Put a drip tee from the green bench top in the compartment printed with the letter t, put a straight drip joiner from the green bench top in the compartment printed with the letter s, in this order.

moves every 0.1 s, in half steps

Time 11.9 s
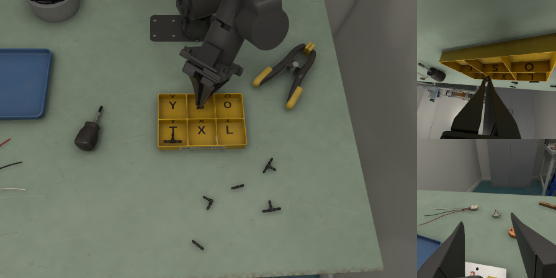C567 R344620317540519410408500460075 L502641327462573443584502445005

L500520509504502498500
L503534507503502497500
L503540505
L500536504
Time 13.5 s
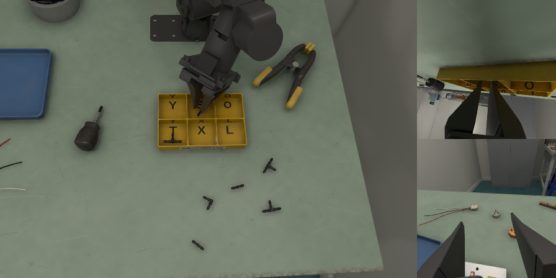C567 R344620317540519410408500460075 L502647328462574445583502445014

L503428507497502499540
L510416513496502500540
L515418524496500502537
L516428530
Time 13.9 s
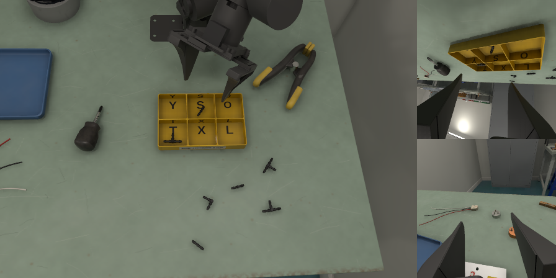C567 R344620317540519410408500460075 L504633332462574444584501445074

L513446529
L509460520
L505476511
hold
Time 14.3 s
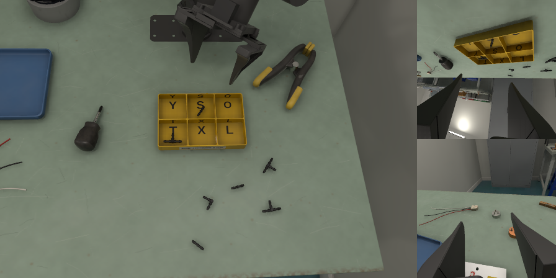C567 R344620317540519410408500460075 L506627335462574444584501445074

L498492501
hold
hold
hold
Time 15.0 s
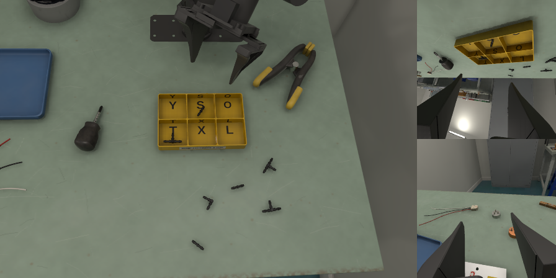C567 R344620317540519410408500460075 L506627336462574444584501445074

done
